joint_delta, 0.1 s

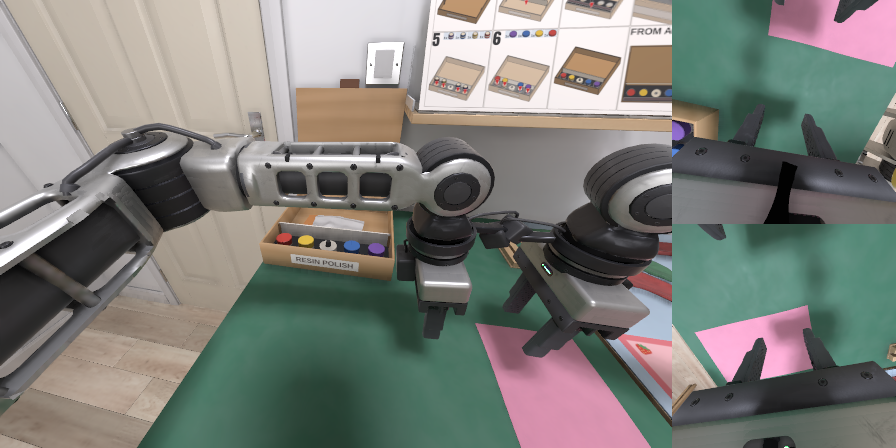R joints 98 69 -84 132 99 -97 -19, 325 -245 80, 4 0 -100, 99 -13 4, 52. L joints 99 -1 -87 94 97 -84 -2, 341 -119 81, 3 -14 -99, -99 13 -4, 52. Torso joints 272. Base. Head 3 33. Camera 129 5 365, 84 4 -55, 5 -100 0

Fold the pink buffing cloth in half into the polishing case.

R490573503534501496462500 L492454498488493510534500 B500500500
